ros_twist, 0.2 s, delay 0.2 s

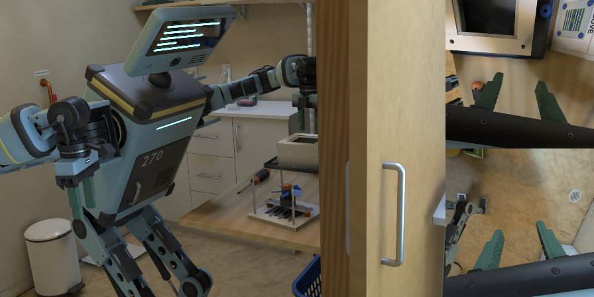R 290 -473 172, 0 0 -100, 39 -92 0, 50. L 446 394 167, -1 0 -100, 99 -16 -1, 50. Base. Camera 1098 -1105 542, -54 80 -26, 83 55 -7

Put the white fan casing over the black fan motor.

right_twist: {linear: {x: 0.000, y: 0.000, z: 0.000}, angular: {x: 0.00, y: 0.00, z: 0.00}}
right_gripper: {position: 0.050}
left_twist: {linear: {x: 0.005, y: 0.182, z: -0.064}, angular: {x: -0.03, y: 0.00, z: 0.23}}
left_gripper: {position: 0.050}
cmd_vel: {linear: {x: 0.000, y: 0.000}, angular: {z: 0.00}}
